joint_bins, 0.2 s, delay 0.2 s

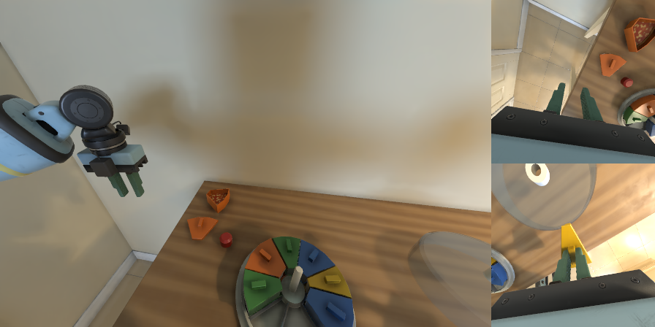R joints 113 104 -70 127 -78 107 47, 275 -489 175, 0 -2 -100, -38 -92 2, 11. L joints 117 63 -74 107 99 -109 54, 449 350 200, 0 0 -100, 15 -99 0, 31. Torso joints 444. Base. Camera 181 14 479, 84 13 -53, 15 -99 0

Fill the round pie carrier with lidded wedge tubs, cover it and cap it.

128 93 139 139 141 132 190 0 128 128 128 128 128 128 128 71 128 128 128 128
